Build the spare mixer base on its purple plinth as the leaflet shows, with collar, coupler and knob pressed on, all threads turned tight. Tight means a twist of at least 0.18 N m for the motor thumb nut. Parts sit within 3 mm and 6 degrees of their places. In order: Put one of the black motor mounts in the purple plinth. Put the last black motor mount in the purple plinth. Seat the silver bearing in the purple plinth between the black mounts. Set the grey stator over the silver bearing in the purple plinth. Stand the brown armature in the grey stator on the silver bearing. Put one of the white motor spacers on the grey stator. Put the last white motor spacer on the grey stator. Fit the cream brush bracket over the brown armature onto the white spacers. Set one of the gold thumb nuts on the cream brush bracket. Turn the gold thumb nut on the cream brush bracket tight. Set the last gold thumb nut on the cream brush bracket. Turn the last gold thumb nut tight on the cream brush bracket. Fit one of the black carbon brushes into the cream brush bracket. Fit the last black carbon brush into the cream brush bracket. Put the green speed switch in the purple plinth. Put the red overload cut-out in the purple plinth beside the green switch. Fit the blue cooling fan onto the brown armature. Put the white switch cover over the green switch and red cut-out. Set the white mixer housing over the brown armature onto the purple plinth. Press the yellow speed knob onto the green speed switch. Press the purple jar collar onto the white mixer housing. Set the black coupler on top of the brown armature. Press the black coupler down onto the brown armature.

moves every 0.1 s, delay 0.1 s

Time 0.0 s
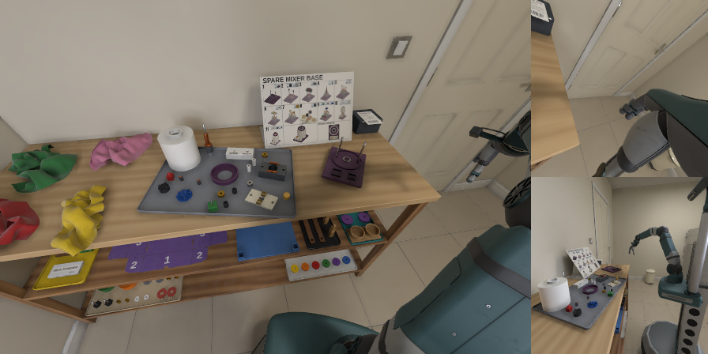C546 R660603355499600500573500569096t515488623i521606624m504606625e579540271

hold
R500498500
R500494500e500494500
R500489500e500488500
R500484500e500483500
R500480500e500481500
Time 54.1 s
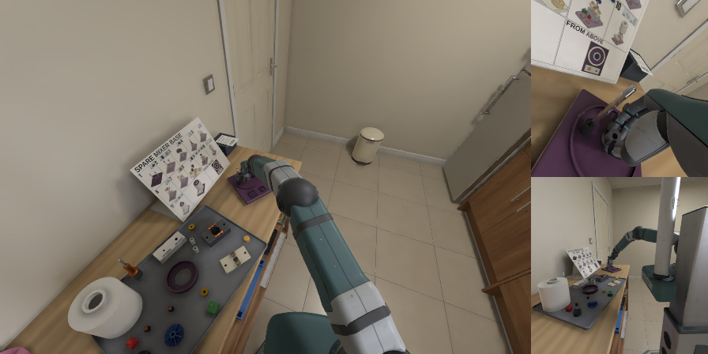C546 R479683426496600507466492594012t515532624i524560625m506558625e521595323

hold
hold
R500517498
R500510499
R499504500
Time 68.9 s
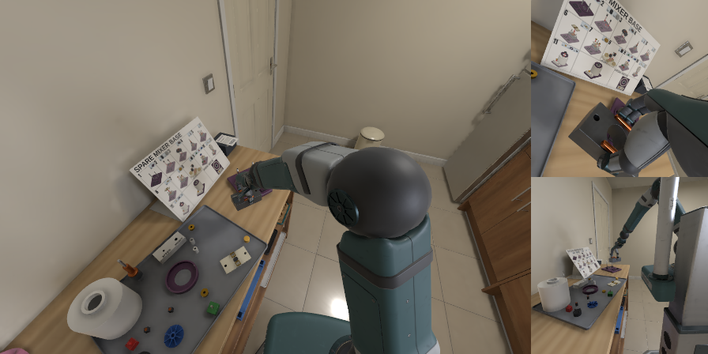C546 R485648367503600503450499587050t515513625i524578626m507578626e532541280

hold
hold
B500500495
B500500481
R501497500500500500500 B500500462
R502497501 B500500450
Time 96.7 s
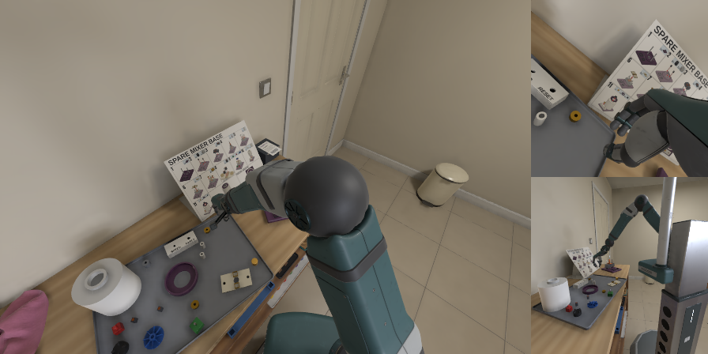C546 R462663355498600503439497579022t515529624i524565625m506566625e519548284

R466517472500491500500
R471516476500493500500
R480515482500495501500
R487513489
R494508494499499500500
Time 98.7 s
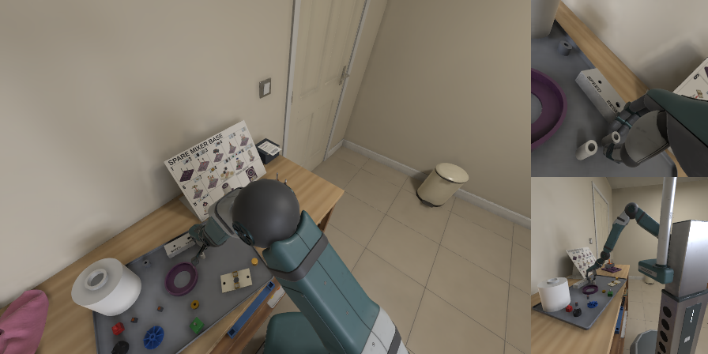C546 R441686338497600503426496567021t515529624i524565625m506566625e503561288

Rt500505500i500495500m500496500
Rt500504500i500495500m500496500
Rt500504500i500495500m500496500
Rt500499500i500500499m500496500
Ri500501499m500495500
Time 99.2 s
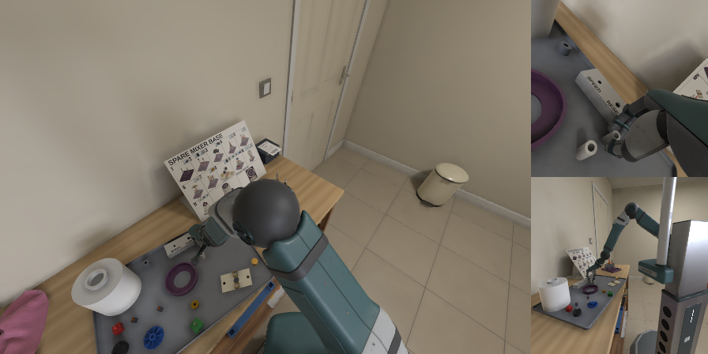C546 R441685338497600503426496567010t515534625i524559626m506559625e503561288

Rt501505499i499497500m500500499
Rt501511497i499494499m500499499
Rt501509498i499495499m500500499
Rt501508498i499495498m500498499
Rt501508498
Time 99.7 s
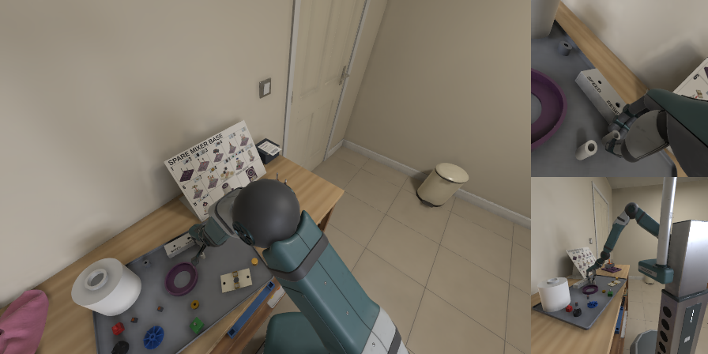C546 R441685338497600503426496567008t515535624i524559626m506558625e503561288

Ri499494498
hold
hold
R508491507500502500500t501509497
R517482515500504500500
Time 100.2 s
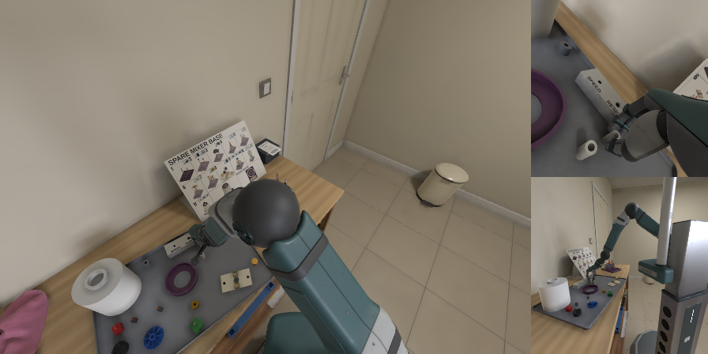C546 R441685338497600503426496567008t515535624i524559626m507558625e503561288

R527478524500507500500m500497499
R535479531500510500500i499493498
R538480534500511500500t502509497
R539480535500511500500t502510497
R540480536500511500500i498493498
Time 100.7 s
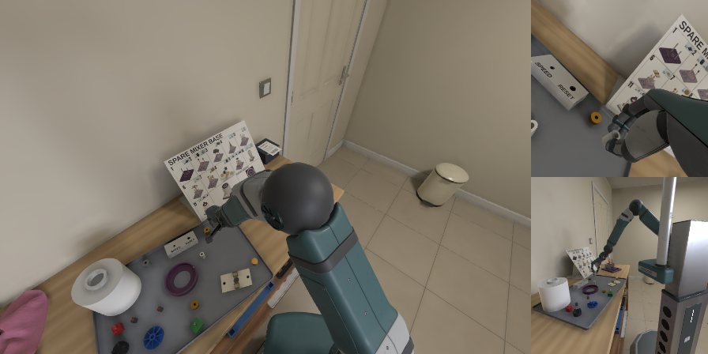C546 R458674353497600503438496578008t515536624i525559626m507558625e513554289

R540480536500511500500
R540481535500511500500
R540480536500511500500
R540481536500510500500
R540481535500510500500
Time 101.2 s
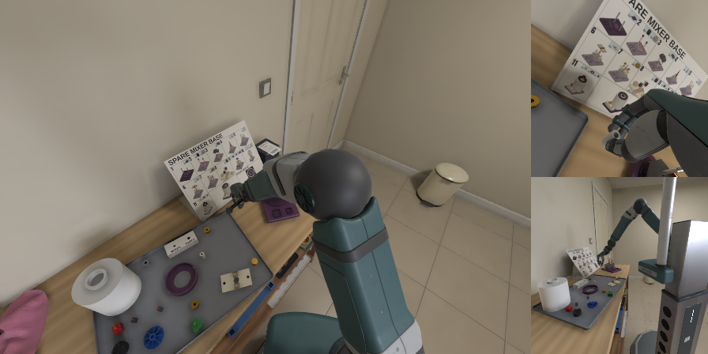C546 R476664370496600503453496588008t515536624i524559626m507558625e525550291

R540481535500510500500
R540480535501510500500
R538482533501509500500
R534484530500508500500
R527487524500506500500
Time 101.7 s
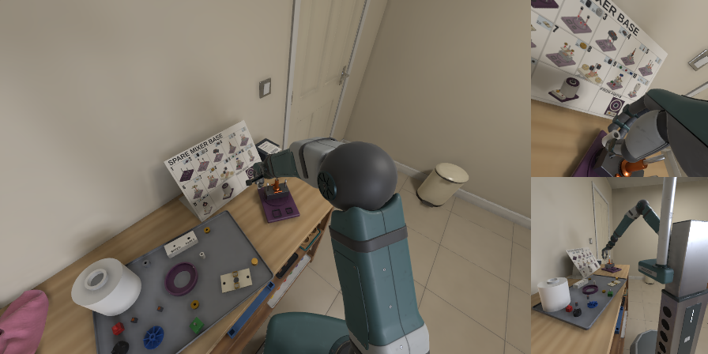C546 R498653390496600504472495596008t515536624i524559626m507558625e533549294

R521490517501504500500
R512495509501502500500
R505498503
hold
hold
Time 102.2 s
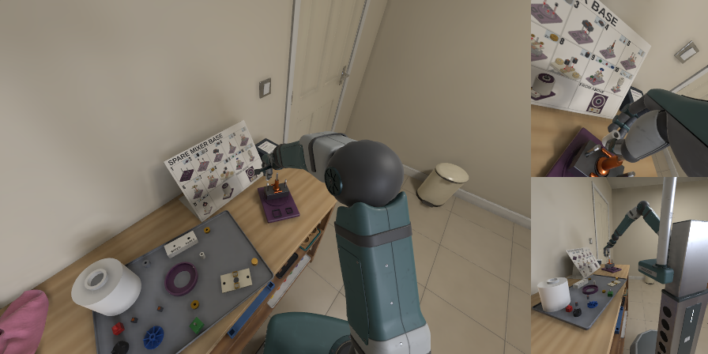C546 R505650396496600504477495597008t515536624i524559626m507558625e537550296

Rt503510497i498492497
R500502500500501501500
R500505500
R501506500501502501500
R501506500
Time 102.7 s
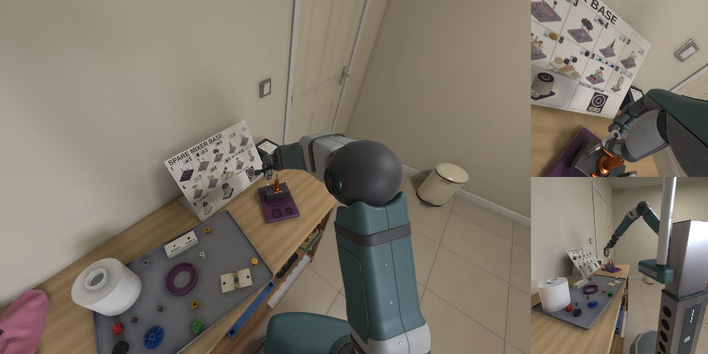C546 R506651396496600505478494597008t516536624i524559626m507557625e537550296

R501505499500501501500
R500505499
R500506500
R500506500
R500505500t501510497
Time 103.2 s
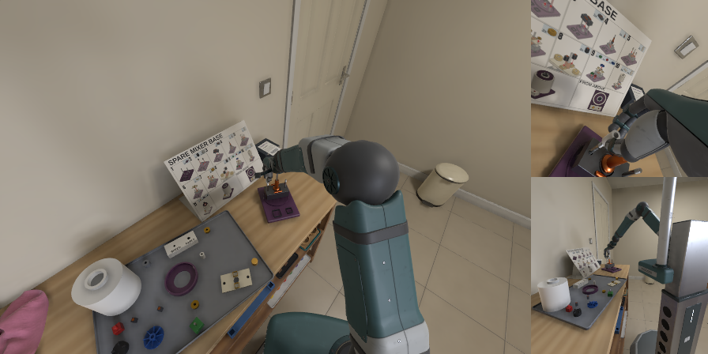C546 R506654396494600505480494598008t516535624i524559626m507557625e537551297

R500505500
R500505500
R500505500
hold
hold
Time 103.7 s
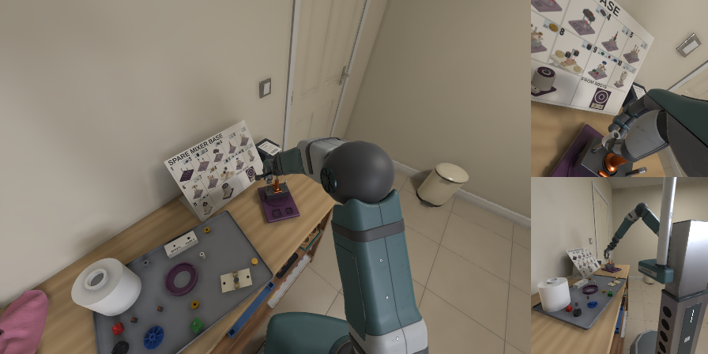C546 R506657396494600505480494598008t515535624i524559626m507557625e536552298

hold
R501508500
R501516500
R500520500
R500519500
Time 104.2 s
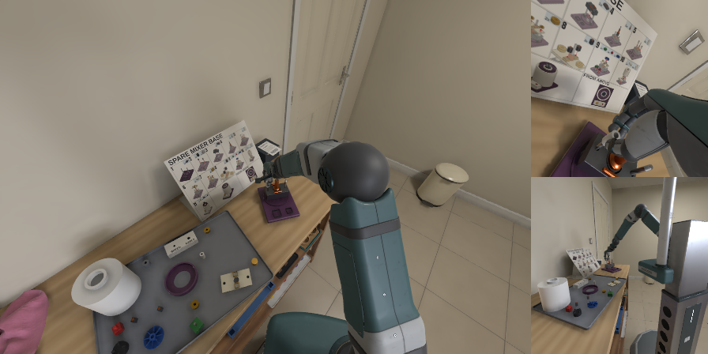C546 R506660396495600505480494598008t515536624i524559626m507557625e536553300

R500516500
R500512500
R500507500t500510497m499498499
hold
hold
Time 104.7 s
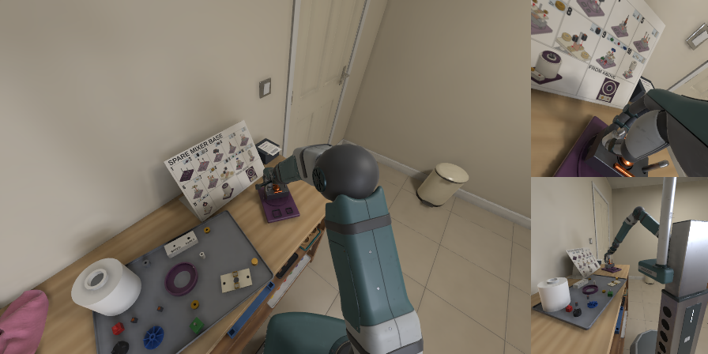C546 R506668396494600505480494598007t515536624i524559626m506557625e535557303

Rt501507498i499494498m500499500
Rt501502500i500498500
Rt500499500i500501500m500501500
Rt500497500i500503500m500503500
Rt500495500i500505500m500505500
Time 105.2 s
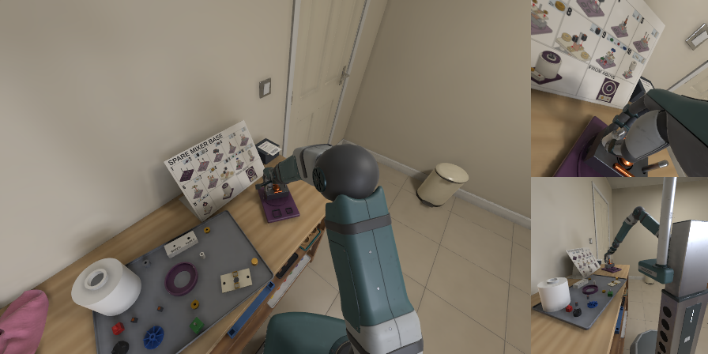C546 R506668396494600505480494598010t514534625i524560626m506558625e535557304

Rt501495500i500506500m500506500
Ri500503500
hold
hold
hold
R500487500t500496500i500504500m501504501
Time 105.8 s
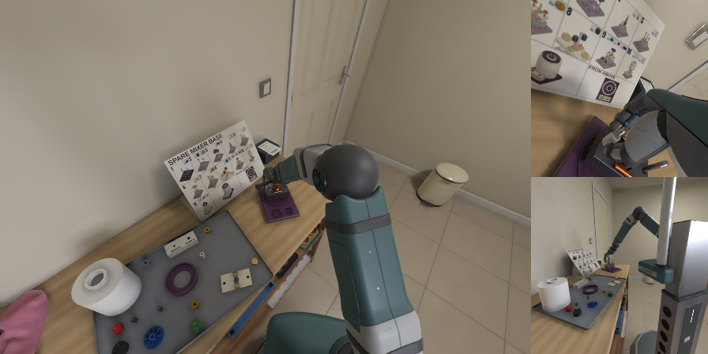C546 R506668396494600505480494598021t515529625i524565626m506565625e535557304

R500472499
R495462493500499500500m500503500
R488461485500497500500
R478476476500494499500
R469494467500492499500
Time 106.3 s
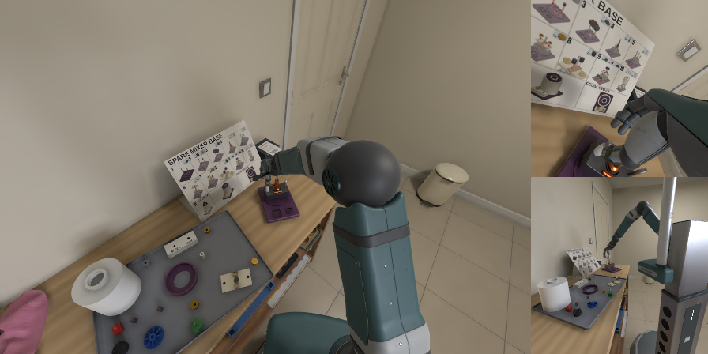C546 R502652392494600505476493597029t515525624i524569626m506569625e536550295

R466506464500491499500
R466512463499491499500
R466513463499490499500
R465513463500490499500
R465514462500490499500
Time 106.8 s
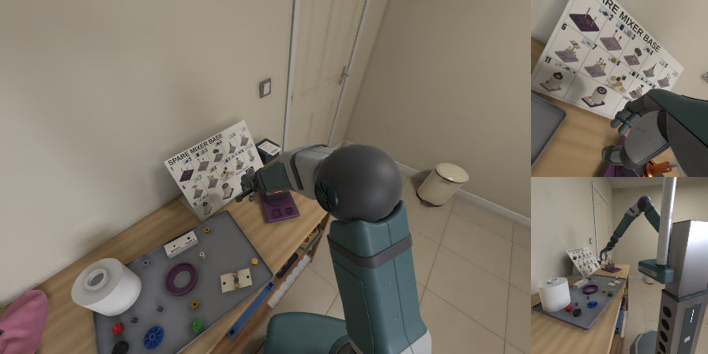C546 R485656372496600504459495591029t515525624i524569626m506569625e531546288

R465514462499490499500
R464513462499490500500
R464513462500489500500
R465513462500489499500
R465513462499489499500
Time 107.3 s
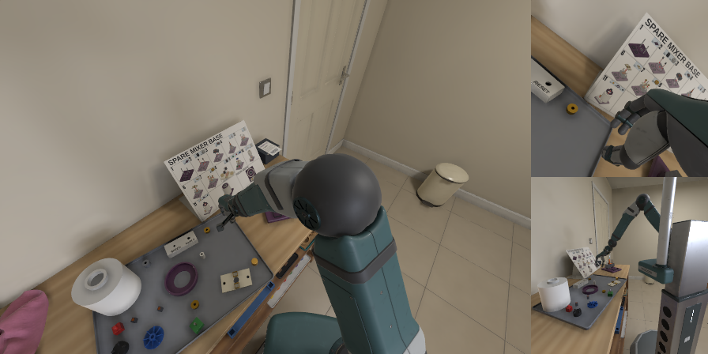C546 R466664352496600503442495581029t515525624i524569626m506569625e523546283

R465514462500489499500
R466513462500489500500
R469513465500490500500
R473513471500492500500
R480513479500494500500
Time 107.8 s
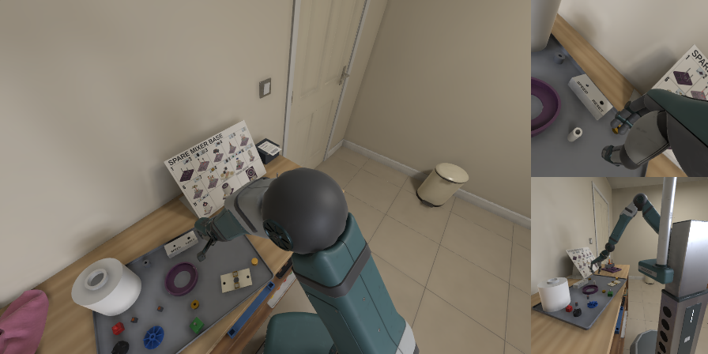C546 R449671334497600503427496568029t515525624i524569626m506569625e514548280

R488512486500496500500
R494507493
hold
hold
hold
R498512497
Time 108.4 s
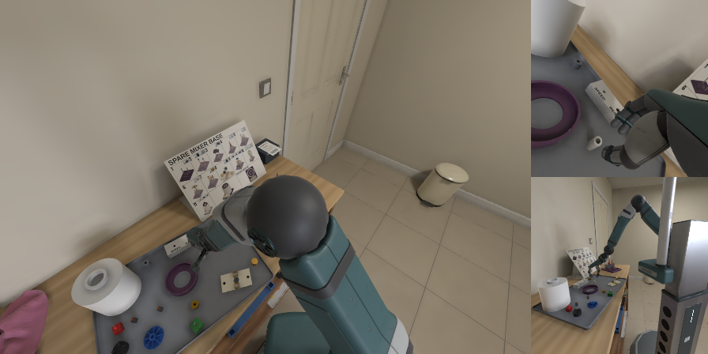C546 R445675329497600503424496565029t515525624i524569626m506569625e509551280

R496523496500499500500
R496524497
R498520498
R500511498500500500500
R500503499
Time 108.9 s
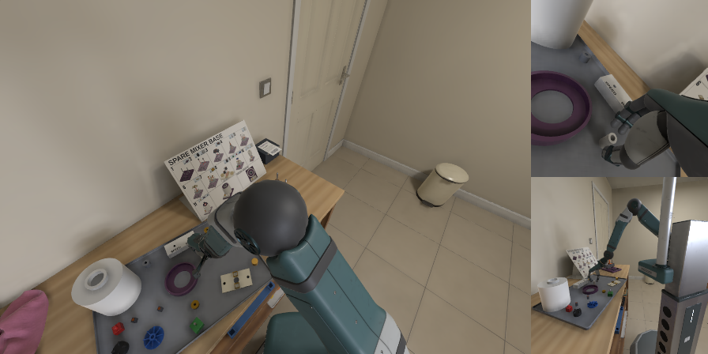C546 R443685328497600502423496564029t515525624i524569626m506569625e504557283

hold
hold
Rt500506500i500493499m500495500
hold
Rt500506500i500494500m500495500
Rt500505500i500495500m500495500
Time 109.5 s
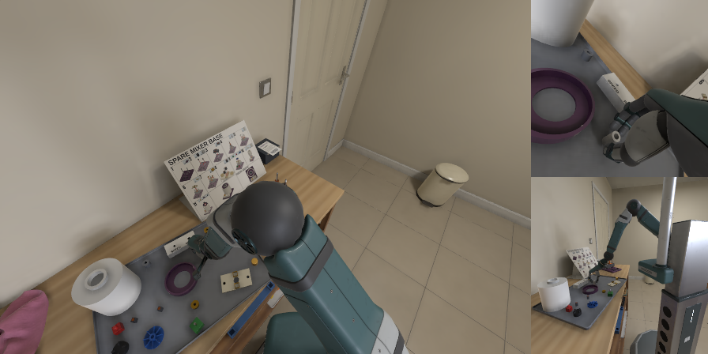C546 R443685327497600502423497564019t515530625i524563625m506564625e503557283

Rt500504500i500495500m500495500
Rt500505500i500495500m500495500
Rt500505500i500495500m500495500
Rt500500499i500499500m500495500
Rt500504499i499498499m500499499
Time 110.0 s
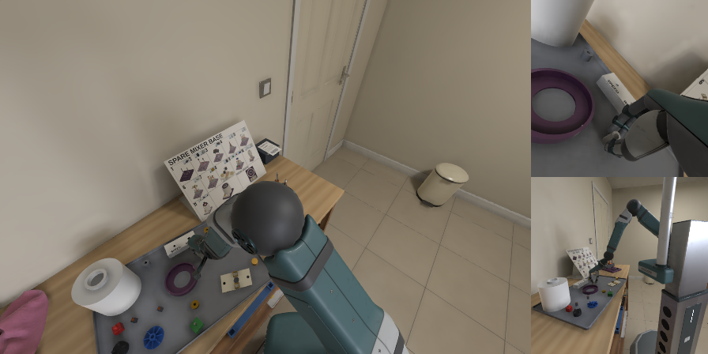C546 R443685327497600502423497564008t515534625i524557626m506558626e503557283

Rt501508497i499497498m500498498
Rt501512497i499496499m500498498
Rt501510497i499495499m500497498
Rm500496498
hold
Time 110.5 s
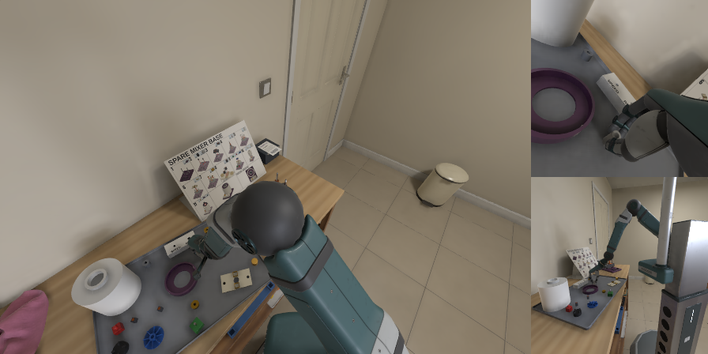C546 R443685327497600502423497564007t515536624i524558626m506558625e503557283

hold
R507491506500502500500i499494497
R515481514500504500500t500509497
R525476522500507500500
R532476528500509500500t501510497
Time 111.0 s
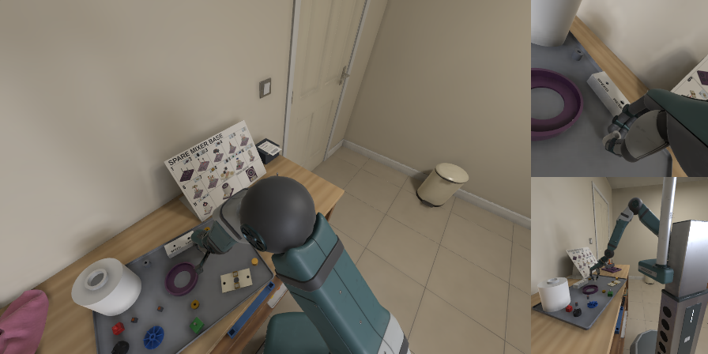C546 R448680331497600502426496567007t515536624i524557625m506558625e506554283

R535477531500511500500
R536477532500511500500
R537477533500511500500
R537477534500511500500
R537477534500511500500
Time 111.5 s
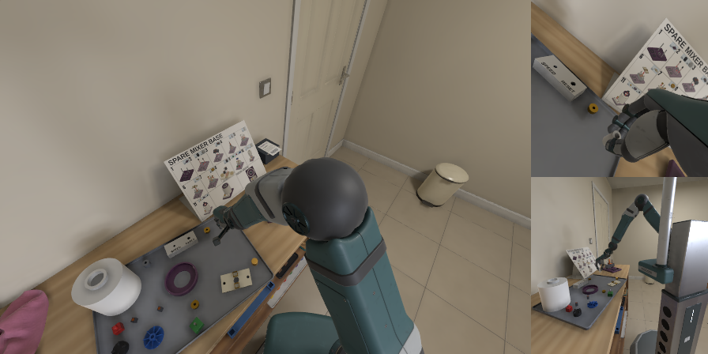C546 R466668348497600502440496580007t515536624i524557625m506558625e520547283

R538477533500511500500
R538478533501510500500
R538478533501510500500
R537477533500510500500
R537477532500510500500
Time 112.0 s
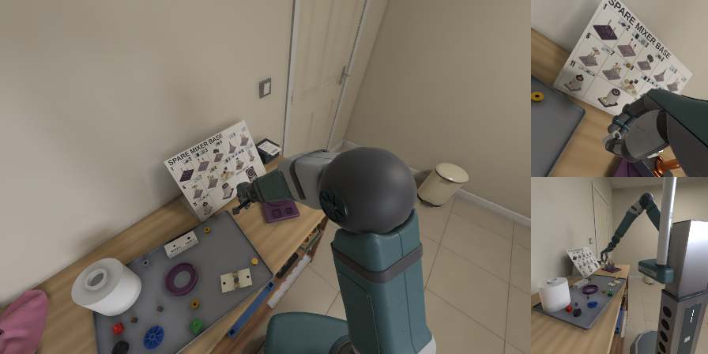C546 R485655365496600503457495590007t515536624i524557625m506558625e530543283

R538477533501510500500
R538477533501510500500
R537478533500509500500
R537478532500509500500
R537478532501509500500
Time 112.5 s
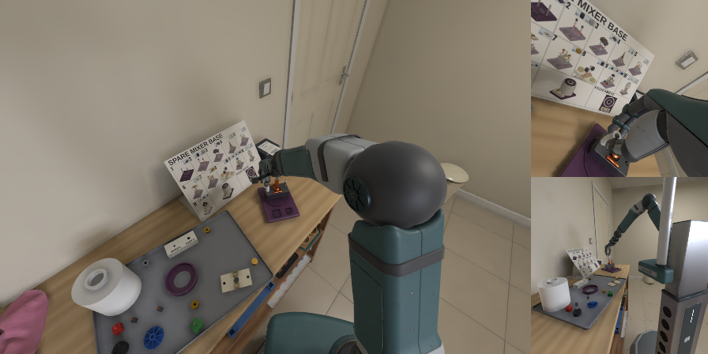C546 R503644381496600504473495596007t515536624i524557625m506558625e538542284

R538478532501509500500
R538486532501509500500
R536498531501508500500
R526517522500505500500
R514532512500503500500
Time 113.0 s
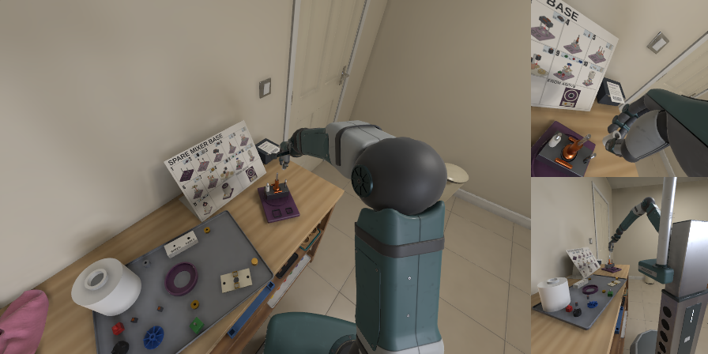C546 R523637399496600505490494599007t515536624i524557625m506558625e543544290

R506533504
R503526501
R501514500
hold
R500500499t503510497i499495499m500495498
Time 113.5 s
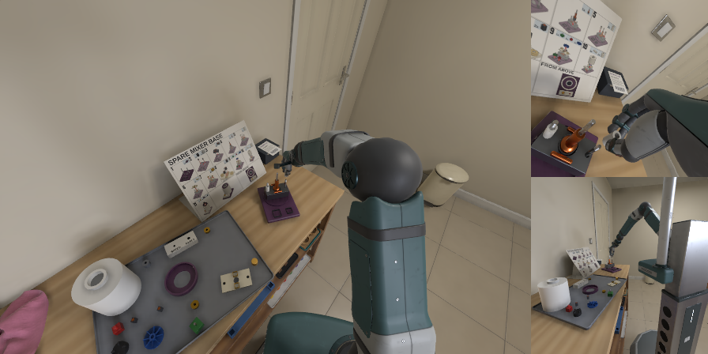C546 R526650401496600505491495599007t515536624i524557625m506558625e544550297

hold
hold
R500502500500499499500
R500505500500498499500
R500506500500498499500
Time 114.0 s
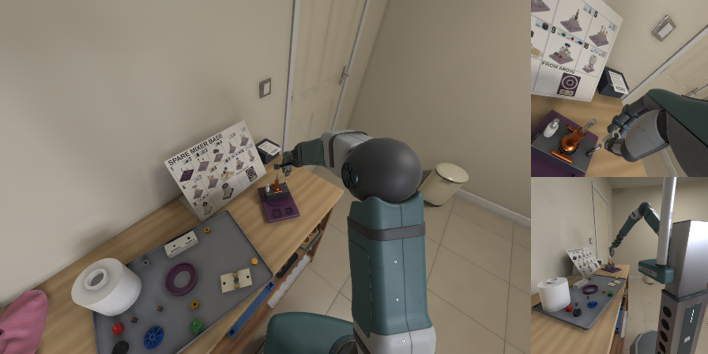C546 R526650401497600505490495599007t516536624i525557626m507557625e544550297

R500506500500498499500
R500506499500499499500
R500505499
R500505500t500510497i498494498
R500505501
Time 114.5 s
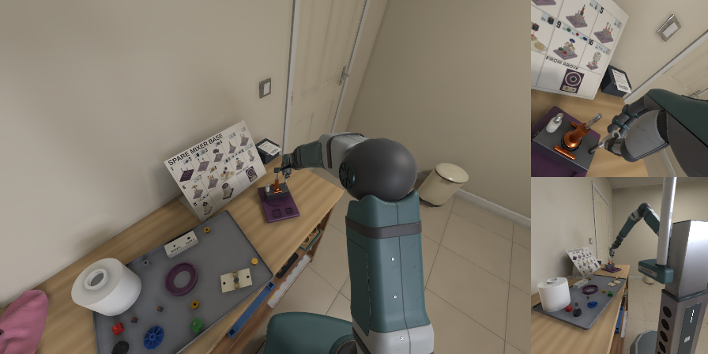C546 R526653401498600505488495599007t516536624i525557626m507557625e543551299

R500505501
R501505500
R501506499
R500505500
R500503500
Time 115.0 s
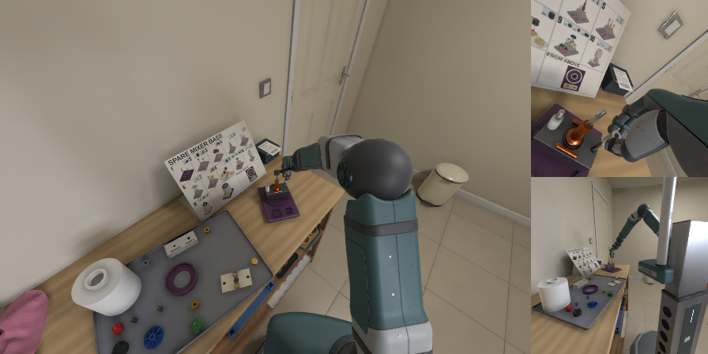C546 R526657401498600505488495599007t516536624i524557626m507557625e543552300

hold
hold
hold
R500507500
R500515500
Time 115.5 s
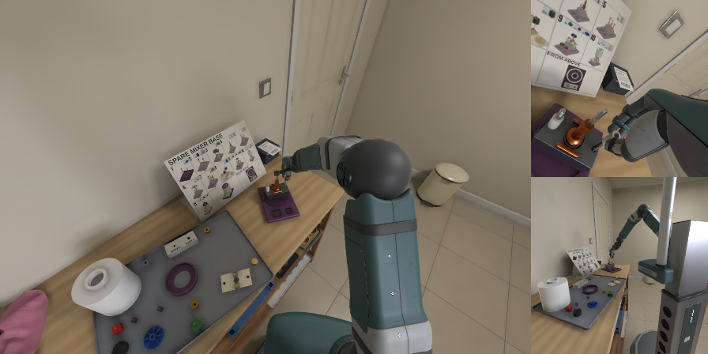C546 R526657401498600505488495599007t516536624i524557626m507557625e543552300

R500519500
R500519500
R500516500
R500512500
R500507500
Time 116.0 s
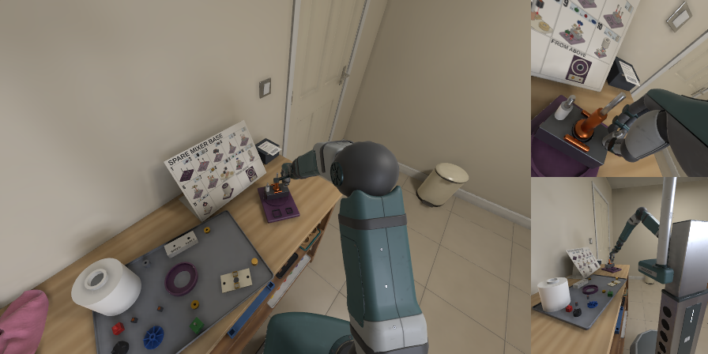C546 R526667401498600505488495599007t516536624i524557626m507557625e543557305

hold
hold
Rt500507498i499496499m500497499
Rt500503499i500499499m500499499
Rt500499500i500501500m500501500
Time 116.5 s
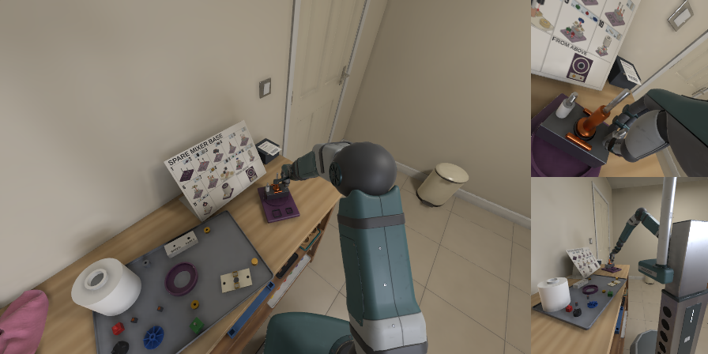C546 R526668401498600505488495599007t516536624i524557626m507558625e542557305

Rt500497500i500503500m500503500
Rt500495500i500505500m500505500
Rt500494500i500507500m500507500
Rt500496500i500505500m500504500
Ri500502500
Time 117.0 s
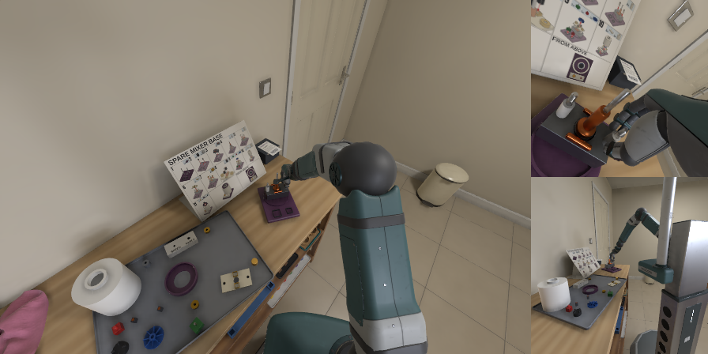C546 R526668401498600505488495599020t515529624i524564626m507564625e542557305

hold
hold
R500486500
R500471499
R500459499
R499453500
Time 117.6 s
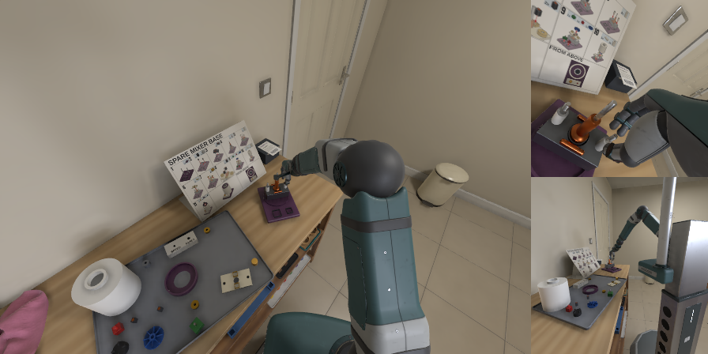C546 R526660401498600505488495599021t515529624i524565626m507565625e543555303

R491452502500498500500
R481458502500496500500
R468477504500494500500
R456496507500493500500
R450509509500492500500
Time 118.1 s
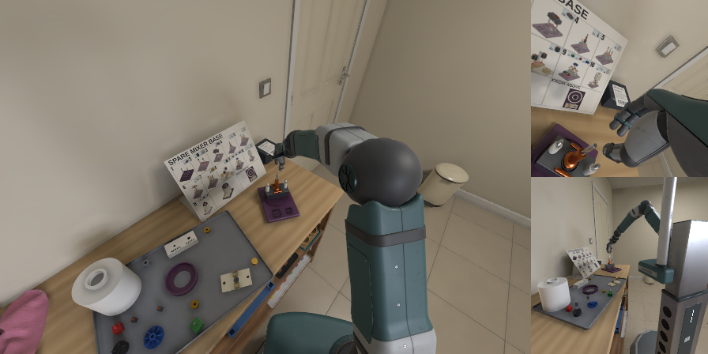C546 R515641402498600505482494598021t515529624i524565626m507565625e541548295

R449514507500492500500
R450515506500492500500
R450514506500493500500
R452514507500493501500
R454514506500494500500
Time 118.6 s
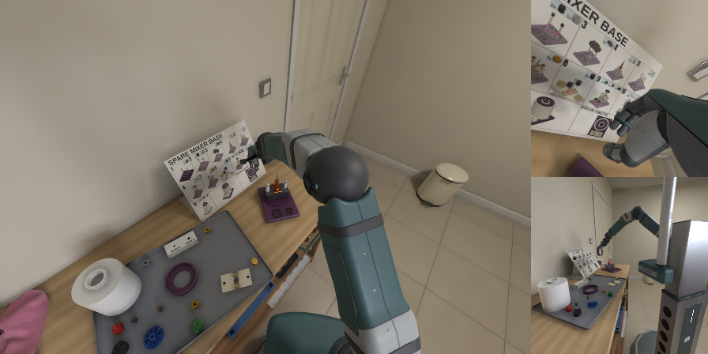C546 R489648406498600504468495594021t515529624i524565626m507565625e531557302

R461511505501495500500
R470508503501496501500
R483504501
R494501500
R500500500500500500500
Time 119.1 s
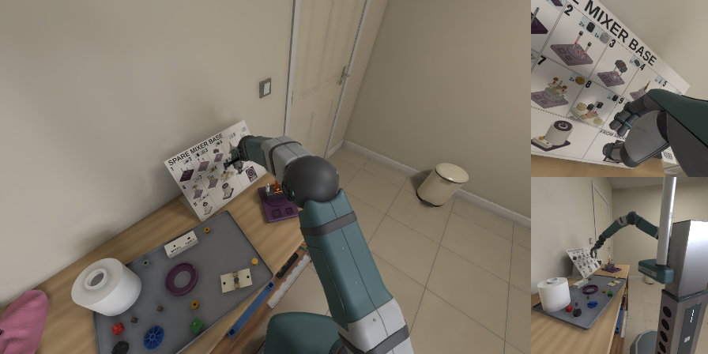C546 R473652409497600504461495592021t515529624i524565626m507565625e523566307

R500500500
hold
hold
B496500499
B488500497
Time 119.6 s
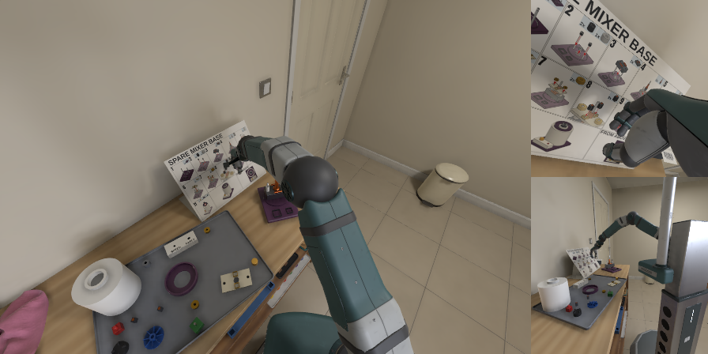C546 R473652409497600504461495592021t515529624i524565626m507565625e523566307

B478500494
B470500492
B463500489
B456501487
B449501485
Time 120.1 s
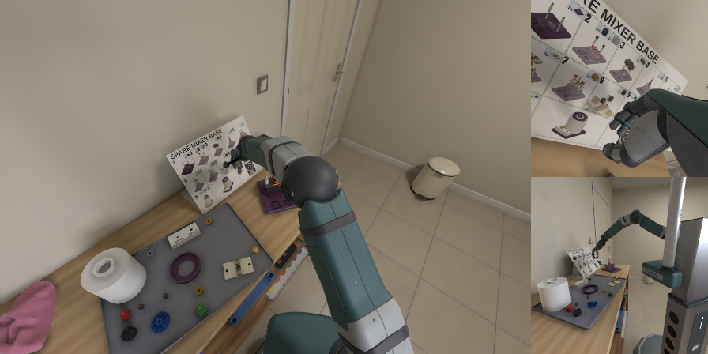C546 R473652409497600504461495592021t515529624i524565626m507565625e522566307

B443501486
B438501485
B434501482
B432501481
B430501481
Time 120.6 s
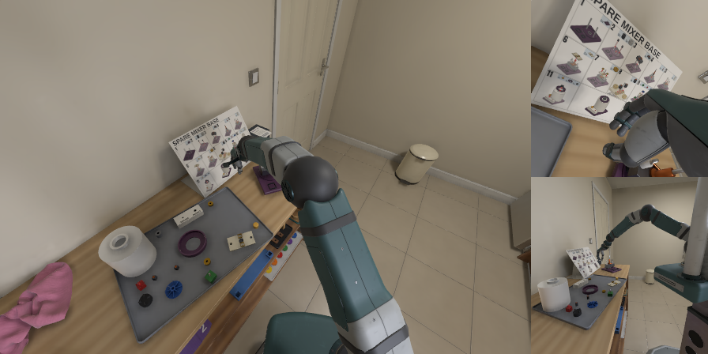C546 R473652409497600504461495592021t515529624i524565626m507565625e523566307

B429501481
B431501481
B432501481
B435501482
B439501483
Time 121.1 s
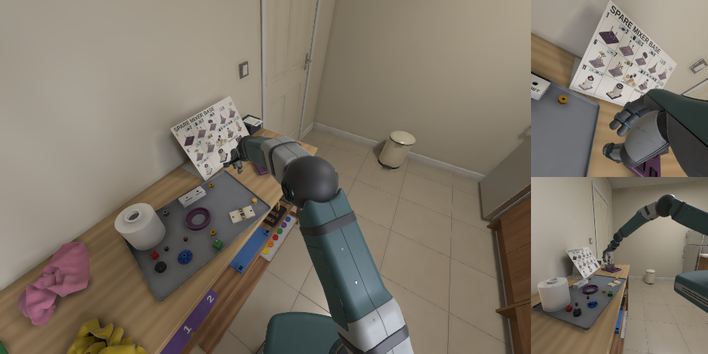C546 R473652409497600504461495592021t515529624i524565626m507565625e523566311

B444501485
B450501487
B456501489
B464501491
B472500493
